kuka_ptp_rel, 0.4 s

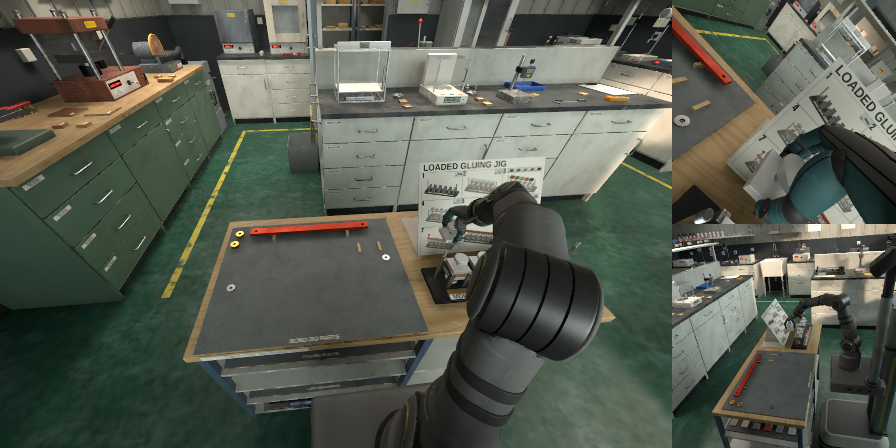R joints 26 12 -11 99 35 43 -56, 482 -218 157, 1 0 -100, 100 -2 1, 45, tips 13 11 104, 17 68 105, 3 69 105. Torso joints 372. Base. Camera 23 150 632, 74 -8 -67, -10 -99 0

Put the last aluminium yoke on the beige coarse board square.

PTP_REL {A1 10.67, A2 9.33, A3 -2.19, A4 -11.55, A5 6.11, A6 9.47, A7 -11.60}
GRIP(30.3)
